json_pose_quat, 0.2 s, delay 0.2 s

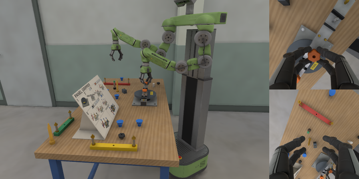R 492 -480 303, 0 0 -100, -100 7 0, 48, tips 19 -32 147, 18 32 147, -18 32 147, -18 -32 147. L 383 -103 138, 0 0 -100, -100 7 0, 12, tips 19 14 146, 18 -15 146, -18 -15 146, -18 15 146. Base. Camera 1126 1099 572, -44 -84 -33, -88 47 -2
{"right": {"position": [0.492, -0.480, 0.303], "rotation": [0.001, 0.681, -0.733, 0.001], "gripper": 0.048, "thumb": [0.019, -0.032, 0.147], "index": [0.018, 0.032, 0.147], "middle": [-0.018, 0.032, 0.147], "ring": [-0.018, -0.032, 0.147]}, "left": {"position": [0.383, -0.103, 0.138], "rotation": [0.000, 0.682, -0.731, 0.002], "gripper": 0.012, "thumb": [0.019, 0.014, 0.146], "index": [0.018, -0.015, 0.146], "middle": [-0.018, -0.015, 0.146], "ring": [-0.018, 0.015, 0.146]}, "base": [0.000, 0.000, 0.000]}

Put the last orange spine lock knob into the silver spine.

{"left": {"position": [0.385, -0.104, 0.134], "rotation": [0.002, 0.682, -0.732, 0.000], "gripper": 0.000, "thumb": [0.018, 0.001, 0.140], "index": [0.020, 0.005, 0.137], "middle": [-0.016, 0.005, 0.138], "ring": [-0.016, -0.004, 0.137]}}
